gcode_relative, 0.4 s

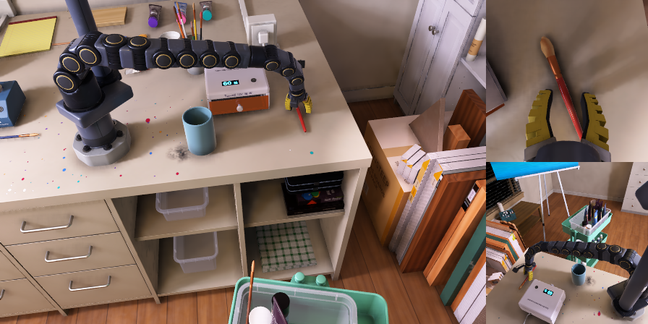R 396 480 791, -9 33 -94, 94 33 3, 43. Camera 908 -389 1611, -45 51 -73, 78 62 -5

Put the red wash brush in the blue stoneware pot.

G91 G1 X0.0 Y0.0 Z-6.7 A0.0 B0.0 C0.0 S41.6
